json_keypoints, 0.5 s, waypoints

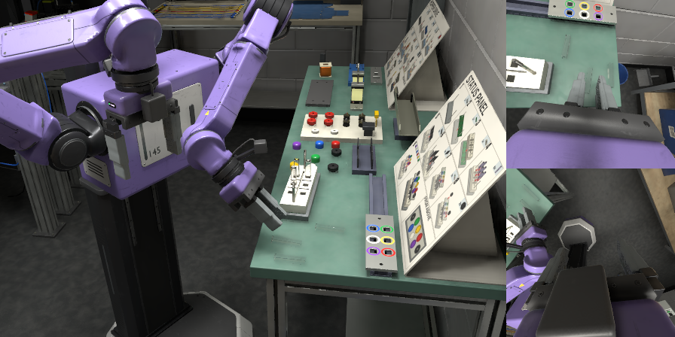R 390 -251 281, 0 0 -100, 0 -100 0, 94. L 454 -15 61, 64 29 -71, 41 -91 0, 23. Camera 1029 -677 672, -60 63 -49, 74 67 -4
{"right": {"points": [390.2, -251.1, 401.1, 390.2, -194.0, 281.2, 390.4, -308.0, 281.1]}, "left": {"points": [376.7, -50.1, 145.7, 462.9, -35.1, 60.8, 445.3, 4.5, 60.9]}}

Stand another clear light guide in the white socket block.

{"right": {"points": [390.2, -251.0, 401.2, 390.2, -193.9, 281.2, 390.4, -307.9, 281.1]}, "left": {"points": [376.6, -48.2, 106.4, 462.9, -34.0, 21.5, 445.6, 5.8, 21.6]}}
